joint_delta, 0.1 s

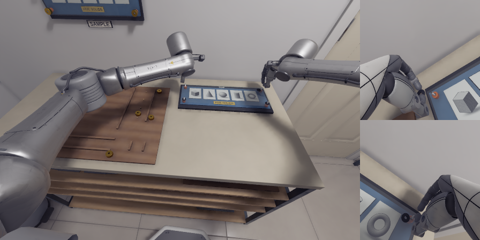R joints 82 59 -95 82 67 -41 55, 818 -334 62, 0 0 -100, 100 2 0, 0, tips 18 40 122, 19 63 124, 7 47 80, -11 44 71. L joints 72 31 -65 81 42 -78 70, 798 65 76, -1 1 -100, -100 -9 1, 3, tips 18 -38 122, 18 -66 124, 7 -48 70, -11 -45 62. Torso joints 603. Base. Camera 136 6 519, 66 7 -75, 11 -99 0

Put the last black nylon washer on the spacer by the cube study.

Rt500500500i500499500m500501500r500500500 L497502501504495503504497t501494498i501506498m500500500r500500500 B500500500
